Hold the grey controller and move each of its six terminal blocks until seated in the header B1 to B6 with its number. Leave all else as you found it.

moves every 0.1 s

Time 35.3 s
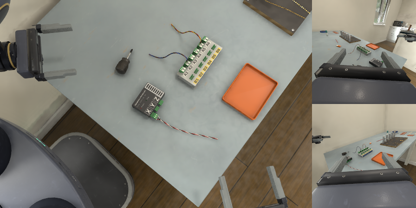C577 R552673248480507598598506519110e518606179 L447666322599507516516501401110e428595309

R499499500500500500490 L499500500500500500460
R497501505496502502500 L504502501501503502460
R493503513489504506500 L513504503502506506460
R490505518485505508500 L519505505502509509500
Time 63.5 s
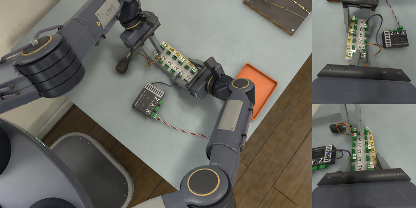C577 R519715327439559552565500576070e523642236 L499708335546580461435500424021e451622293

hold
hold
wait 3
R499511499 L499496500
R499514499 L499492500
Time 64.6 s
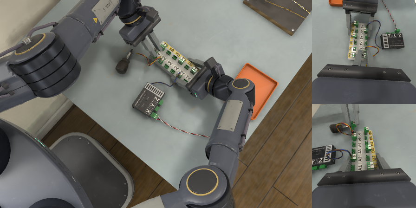C577 R519715327439559552565500576070e523643236 L500702336546580461435500424014e450619293

R499511499 L518494504
R499508499 L530498501
L533501496
R499507499 L529502494
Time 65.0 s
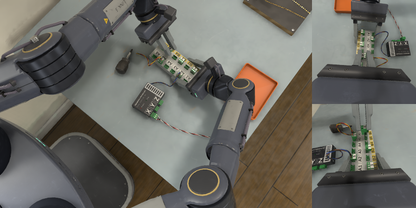C577 R519715327439559552565500576070e523642236 L512701336545580461435500424014e451623295

L518507495
L506511497
L500508498
hold
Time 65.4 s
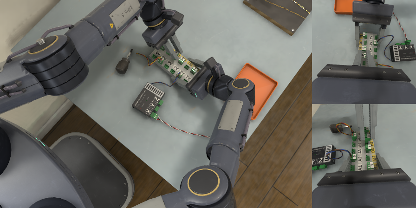C577 R519715327439559552565500576070e523642236 L515705335546580461435500424014e451627296

hold
hold
L499502500
L499505500
L499508500
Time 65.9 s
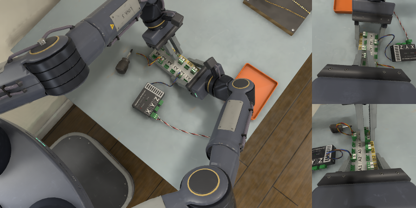C577 R519715327439559552565500576070e523642236 L515706335546580461435500424014e452627296

L499510500
L499512500
L499513500
L499508500
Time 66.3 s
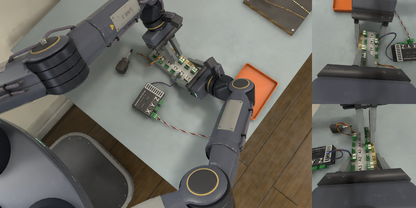C577 R519715327439559552565500576070e523642236 L515708335546579461435500424014e452629297

L499503500
L499500500
L499498500
hold
L499497500
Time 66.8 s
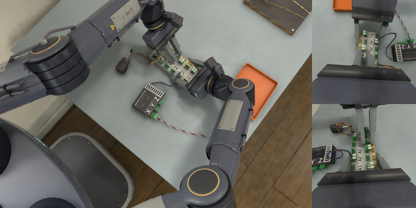C577 R519715327439559552565500576070e523642236 L515708335546580461435500424014e452629296

hold
hold
L499497500500500500511
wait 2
L499498500
